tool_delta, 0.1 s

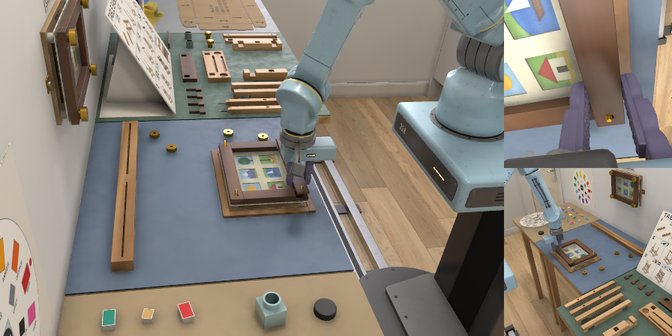R 118 593 839, 0 100 1, 99 0 17, 25. Base. Camera 640, 3 56 83, 100 -6 0

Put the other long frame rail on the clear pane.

R500500503500500500490 B500500500
